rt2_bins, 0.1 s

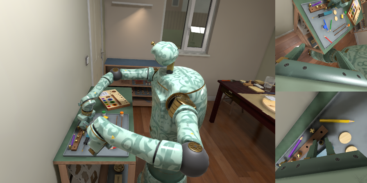R 586 -64 39, 18 -12 -98, -59 -81 0, 25. L 425 297 220, 2 -60 -80, -68 -59 43, 105. Base. Camera 367 873 735, -11 -90 -41, -99 10 6

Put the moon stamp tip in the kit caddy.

0 128 128 128 128 128 128 226 128 128 128 128 128 128 11 128 128 128
